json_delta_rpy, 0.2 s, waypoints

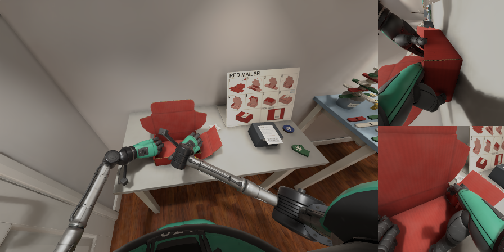R 452 -32 55, 33 30 -89, 66 -75 0, 96, tips 15 -37 106, 21 130 107, 6 129 109, -14 131 104, -31 125 83. L 488 96 29, 74 -18 -65, 12 98 -14, 7, tips 11 -36 123, 21 -57 123, 5 -58 124, -12 -57 121, -28 -59 109. Base. Head -8 46. Camera 94 -11 607, 66 -10 -75, -14 -99 1

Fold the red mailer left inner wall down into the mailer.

{"right": {"position": {"x": 4.4, "y": -2.6, "z": -7.0}, "rotation": {"roll": -0.2, "pitch": 0.2, "yaw": -1.5}, "thumb": {"thumb_x": 2.0, "thumb_y": 5.2, "thumb_z": 4.2}, "index": {"index_x": -0.1, "index_y": 0.5, "index_z": -0.8}, "middle": {"middle_x": -15.0, "middle_y": 11.1, "middle_z": -8.0}, "ring": {"ring_x": 7.9, "ring_y": -13.7, "ring_z": 6.9}, "little": {"little_x": 0.9, "little_y": 0.2, "little_z": -0.2}}, "left": {"position": {"x": 0.7, "y": -2.9, "z": -15.4}, "rotation": {"roll": 0.0, "pitch": -1.8, "yaw": -1.1}, "grip": 0.00, "thumb": {"thumb_x": 5.0, "thumb_y": -7.0, "thumb_z": -2.0}, "index": {"index_x": 0.2, "index_y": -0.7, "index_z": 0.0}, "middle": {"middle_x": -0.5, "middle_y": -0.9, "middle_z": 0.0}, "ring": {"ring_x": 0.0, "ring_y": 0.9, "ring_z": -0.2}, "little": {"little_x": -0.1, "little_y": -0.1, "little_z": -0.7}}, "base": {"forward": -0.1, "left": 0.1, "turn_left": 0.0}}
